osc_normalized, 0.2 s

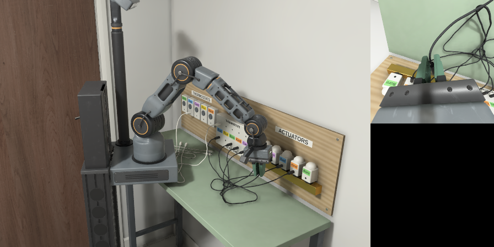R 479 -284 165, 13 -4 -99, -81 57 -13, 12. Base. Camera 69 -1516 837, 9 93 -35, 99 -10 0

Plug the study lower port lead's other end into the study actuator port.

[0.210, -0.260, 0.080, -0.032, -0.032, -0.317, 1.00, 0.000, 0.000, 0.000]
